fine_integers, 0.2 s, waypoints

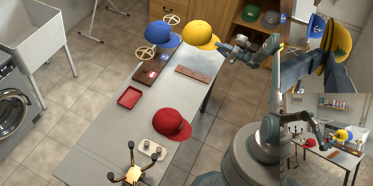R 575 -464 288, 98 19 10, -10 -1 99, 4. Base. Camera 105 788 1422, 40 -45 -80, -75 -66 0
57486,-46415,28782,10389,12687,13979,450,0,0,0

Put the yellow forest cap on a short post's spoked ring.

57602,-46570,28586,10434,12673,13981,0,7789,-5866,26
